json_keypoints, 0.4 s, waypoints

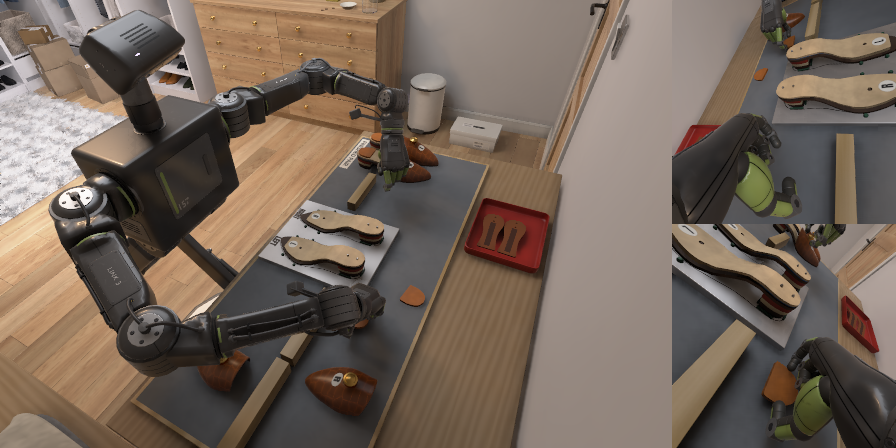R 540 -42 20, 1 0 -100, -1 100 0, 27, tips 17 18 107, 16 77 108, 6 43 69, -10 41 61, -22 40 56. L 430 354 89, -14 1 -99, -57 82 9, 27, tips 16 -18 106, 16 -76 108, 6 -44 74, -9 -40 66, -22 -39 59. Base. Camera 757 -474 775, -37 62 -69, 88 47 -5
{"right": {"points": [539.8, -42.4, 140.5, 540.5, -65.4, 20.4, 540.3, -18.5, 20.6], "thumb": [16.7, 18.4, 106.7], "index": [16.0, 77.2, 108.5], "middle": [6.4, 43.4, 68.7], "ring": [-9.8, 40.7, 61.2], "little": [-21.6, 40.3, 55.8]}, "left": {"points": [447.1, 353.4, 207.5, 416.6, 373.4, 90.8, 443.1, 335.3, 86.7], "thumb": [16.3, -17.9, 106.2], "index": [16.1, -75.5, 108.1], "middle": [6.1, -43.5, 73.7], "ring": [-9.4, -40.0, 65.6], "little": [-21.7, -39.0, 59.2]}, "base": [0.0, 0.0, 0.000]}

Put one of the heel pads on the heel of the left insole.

{"right": {"points": [539.8, -41.8, 142.5, 540.6, -58.4, 22.5, 540.2, -25.5, 22.5], "thumb": [16.6, 27.4, 103.8], "index": [17.9, 65.1, 104.4], "middle": [6.4, 43.6, 66.3], "ring": [-9.7, 41.9, 58.8], "little": [-20.4, 40.1, 55.4]}, "left": {"points": [447.9, 353.5, 207.9, 417.5, 373.3, 91.2, 443.8, 335.3, 87.1], "thumb": [16.4, -17.7, 106.1], "index": [15.8, -75.6, 108.1], "middle": [6.1, -43.5, 73.8], "ring": [-9.4, -40.1, 65.7], "little": [-21.5, -38.9, 59.3]}, "base": [-0.1, 0.4, 0.000]}
